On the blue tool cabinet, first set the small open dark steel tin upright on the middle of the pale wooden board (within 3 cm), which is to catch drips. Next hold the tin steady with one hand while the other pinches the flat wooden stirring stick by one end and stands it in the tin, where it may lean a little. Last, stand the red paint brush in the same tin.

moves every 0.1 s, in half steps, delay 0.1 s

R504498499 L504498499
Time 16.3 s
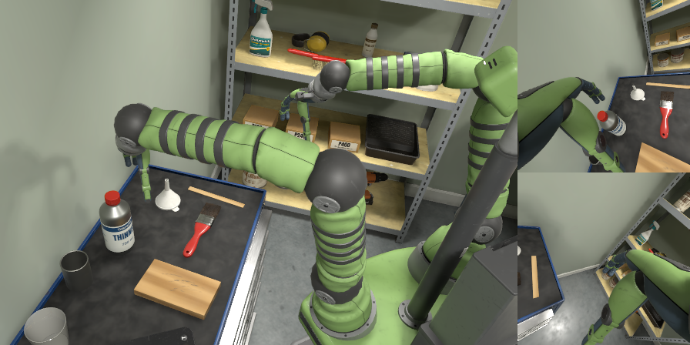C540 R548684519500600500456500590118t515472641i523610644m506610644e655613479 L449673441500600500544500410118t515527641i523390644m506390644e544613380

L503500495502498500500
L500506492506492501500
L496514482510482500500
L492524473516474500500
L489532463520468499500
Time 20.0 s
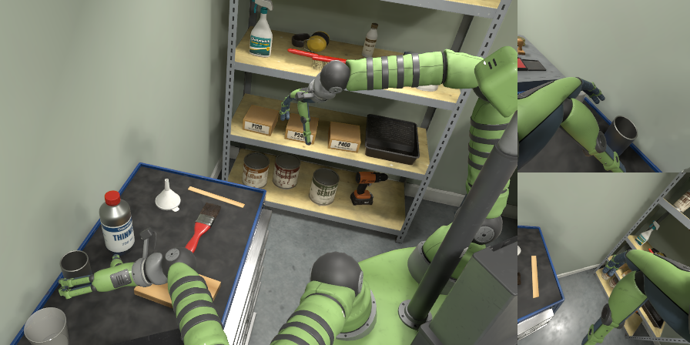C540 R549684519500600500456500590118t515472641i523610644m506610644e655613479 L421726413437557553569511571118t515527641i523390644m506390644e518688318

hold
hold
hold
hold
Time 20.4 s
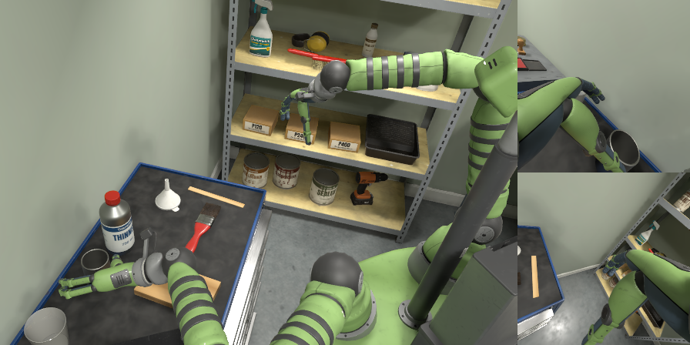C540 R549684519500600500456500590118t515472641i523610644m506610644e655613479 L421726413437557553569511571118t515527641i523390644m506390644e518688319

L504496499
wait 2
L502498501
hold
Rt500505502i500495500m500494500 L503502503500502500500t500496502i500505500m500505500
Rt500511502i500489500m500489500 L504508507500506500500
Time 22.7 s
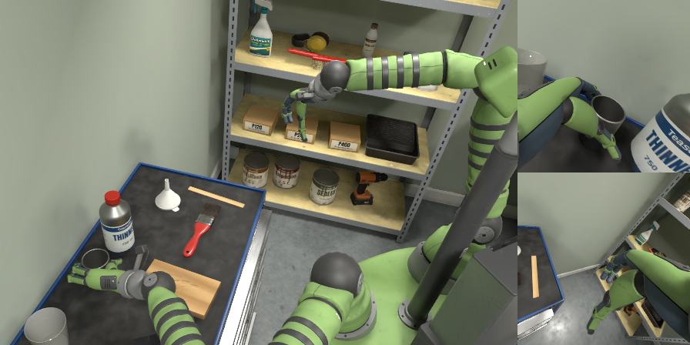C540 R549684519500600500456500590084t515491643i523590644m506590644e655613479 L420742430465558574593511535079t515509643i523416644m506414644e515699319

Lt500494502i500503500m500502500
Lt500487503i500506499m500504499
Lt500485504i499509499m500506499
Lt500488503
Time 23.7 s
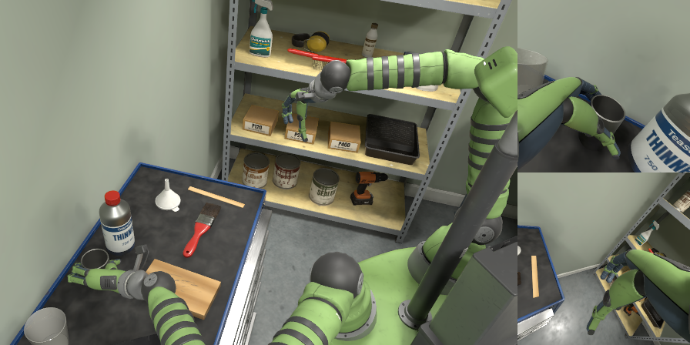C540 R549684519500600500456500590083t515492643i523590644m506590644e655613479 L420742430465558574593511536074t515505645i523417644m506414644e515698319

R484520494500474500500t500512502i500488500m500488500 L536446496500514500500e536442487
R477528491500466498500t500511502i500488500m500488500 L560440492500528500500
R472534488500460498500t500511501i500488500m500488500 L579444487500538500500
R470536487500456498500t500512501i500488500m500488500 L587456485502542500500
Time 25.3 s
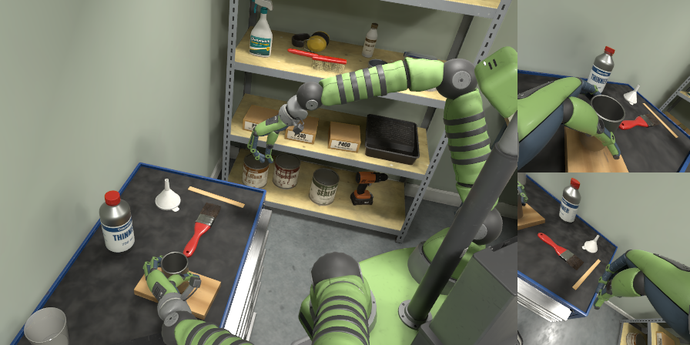C540 R527710511505600504400505508012t515528647i523554644m506555643e641627503 L474736422527557578591512460074t515505645i523417644m506414644e547664316

R473540490498456499500 L504506501
R473540490498454499500
R475540490500454498500
R474540488500456498500
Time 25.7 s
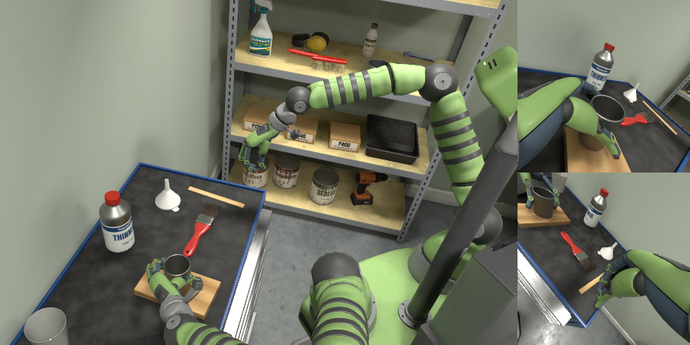C540 R522717509506600504402506480013t515527647i523555644m506555644e635637513 L474737423527557578591511460074t515505645i523417644m506414644e547664316

R474540488500456498500
R475540490500456498500
R475542490500456498500
R477542489500456498500
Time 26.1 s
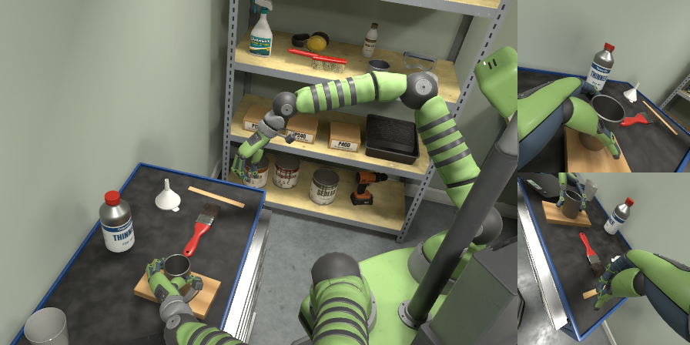C540 R517725507506600506412508454013t515527647i523555644m506555644e628648520 L474737422527557578591511460074t515505645i523417644m506414644e547664316

R477544489500456498500 Lt500492502m500506499
R479542491500454498500
R479544491500454498500
R481544490500456498500
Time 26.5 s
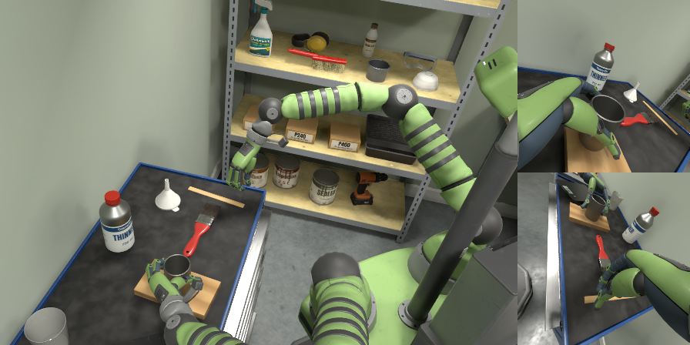C540 R512733505505600507428509431013t515527647i523555644m506555644e619661524 L474737423527557578591511460074t515505645i523417644m506415644e547664316

R484546492501456498500
R486546491501456498500
R488546493500456498500
R492542494500460498500
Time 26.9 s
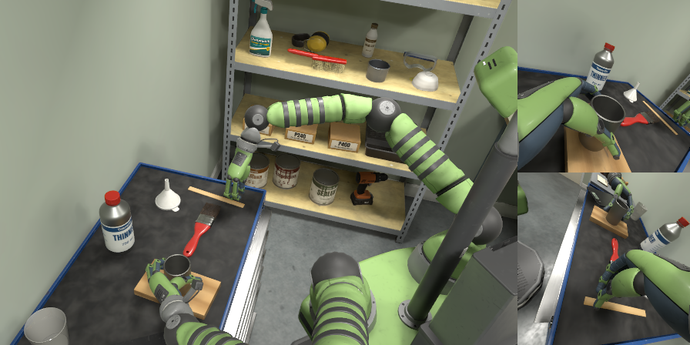C540 R509741504504600509450510414013t515527647i523555644m506555644e610672523 L474737423527557578591511460074t515505645i523418644m506415644e547664316

R497532497500470498500
R501522498501480498500
R502512500500488500500
hold
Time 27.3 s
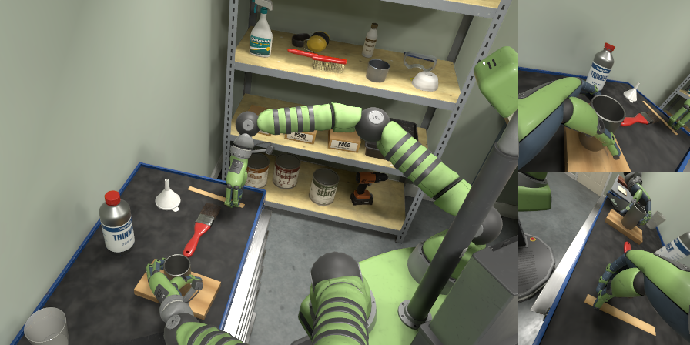C540 R508746504504599509464510407013t515527647i523555644m506555644e606678521 L474737423527557578591511460074t515505645i523418644m506415644e547664316

hold
hold
R501506498502502500500 Lt500494501i499507499m500505499
R501512498 L502500500501502498500t500498501i500502500m500502500
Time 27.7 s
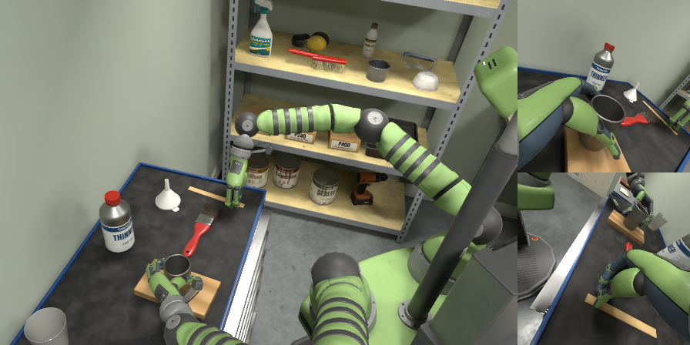C540 R508747504504599509465510407013t515527647i523555644m506555644e606679521 L474737423527557578591511460074t515506645i523417644m506415644e547664316

R501516498 L501500498505502495500t500501500i500499500m500499500
R502512500 L501500498510502491500t500501503i500499500m500498500
R502508500 L501502498514502489500t500501500i500498500m500498500e486516495
R502504500 L502502500514502489500t500503499i500497500m500497500
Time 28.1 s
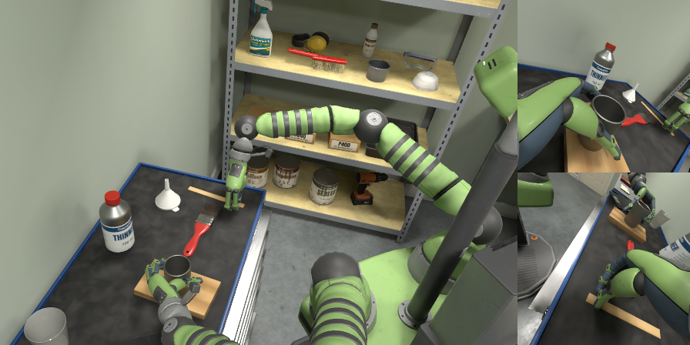C540 R508749504504599510464511407013t515527647i523555644m506555644e605679521 L474737422531552580591509459078t515507647i523416644m506413644e545666315

Lt500508497i500493500m500493500
L502498500505500497500t500509498i500488500m500491500
Lt500507498
Lt500502499
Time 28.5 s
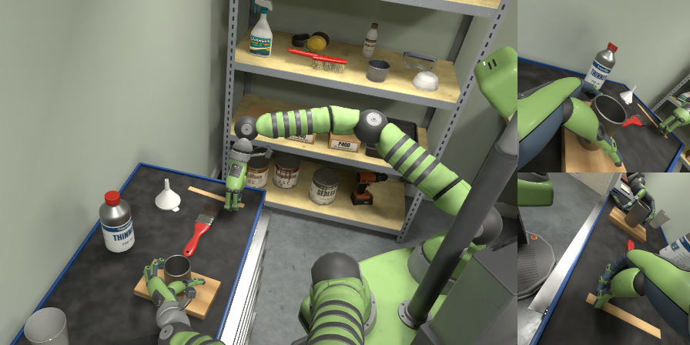C540 R508750504504599510464511407014t515526647i523555644m506555644e605680521 L474737422533547582591508459097t515516644i523404644m506404644e544668315

Lm500499499
R504502501 Lt500497502i500502500m500503500
R505502503496500501500t499500500 L501498498t500494500i500504500m500505500
R505500505493500504500 L501500498t500495498m500505500
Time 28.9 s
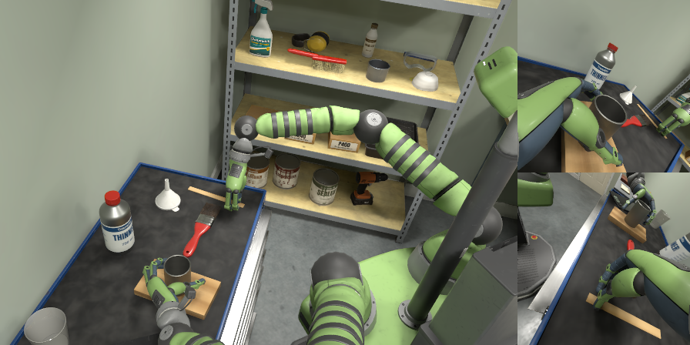C540 R508750504504599510464510407014t515526647i523555644m506555644e605680521 L474737422533547582591508459092t515513645i523405644m506406644e544668315

R506500507489500505500 Li500504500m500505500
R506500509487500505500 Li500504500m500505500
R504500509485500506500 Li500504500m500505500
R504500509487500505500 Lt500496499i500504500m500505500
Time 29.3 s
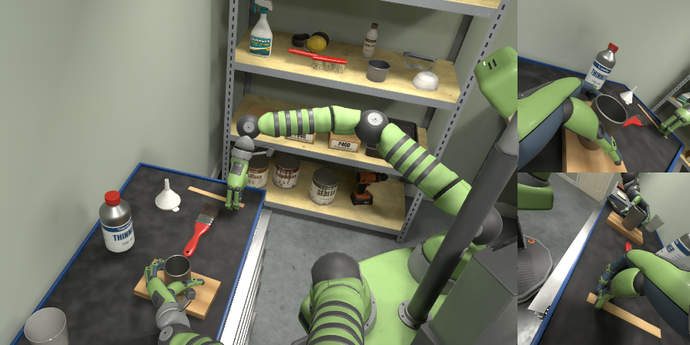C540 R509749505501600502464503407013t514527646i523555644m506555644e607682524 L474737422533547582591508459085t515511643i523410644m506412644e544668315

R506502507489500505500t500499499 Lt500496501i500505500m500505500
R506502507 Lt500501500i500505500m500501500
R505502505496500501500t501499500 Li500505500
Li500505499
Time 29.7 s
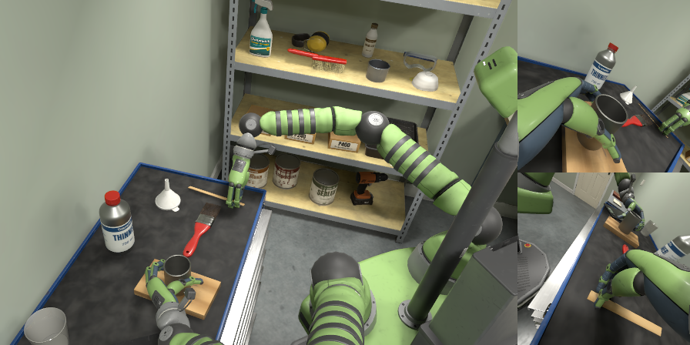C540 R509749506499600498464497407012t515528646i523555644m506555644e609684526 L474737422533547582591508459081t515511643i523416644m506414644e544668315

R502502501 Li500505500
Rt500498500 Lt500497501i500501500m500501500
Lt500493502i499502500m500503499
Lt500490503i499505499m500504499
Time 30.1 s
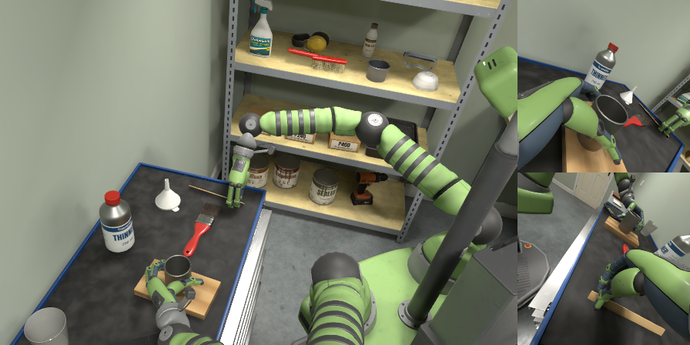C540 R509750506499600497464497407014t515526646i523555644m506555644e609684526 L474737422533547582591508459079t515510643i523418644m506415644e544668315

hold
Ri500497500m500497500 Li500506499
R504500501t499500500i500495500m500495500 Lm500504499
Rt499500500m500495500
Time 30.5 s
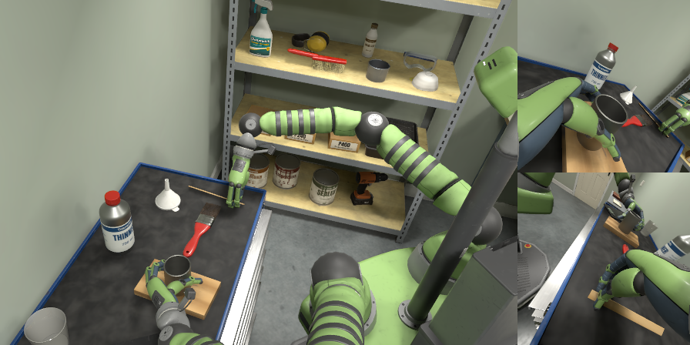C540 R509750506499600497464497407011t515526646i523552644m506553644e609684526 L474737422533547582591508459076t515507644i523418644m506415644e544668315

R505498503i500495500m500495500 Li499506499
R503498503i500495500m500495500 L502498500
R503498503t501499500i500495500m500495500
Rt501505500i500498499m500499499
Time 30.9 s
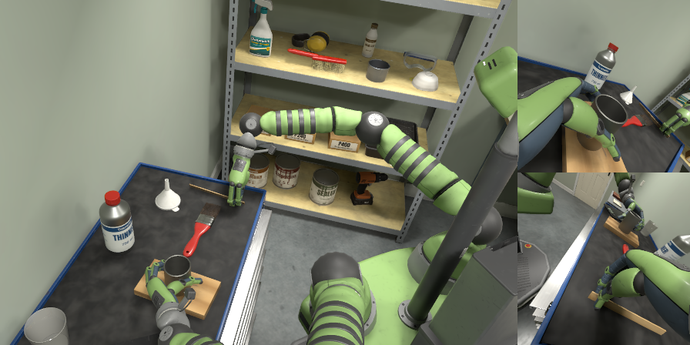C540 R509750506499600497464497407004t515527646i523546644m506546644e609684527 L474737422533547582591508459076t515507644i523418644m506415644e544668315

Rt501512500i499495497m500498498
Rt501519499i498492495m500497497
Rm500495498
Ri498491496
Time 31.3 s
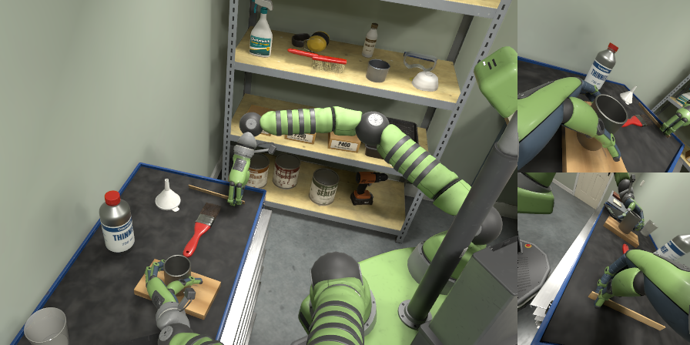C540 R509750507499600497464497407001t514531647i523546643m506547643e609684527 L474737422533547582591508459076t515507644i523418644m506415644e544668315

R503490497
R502478493m499494497 Lt501495501
R500452473496504499500e499482494
R499428451491506496500e495472487
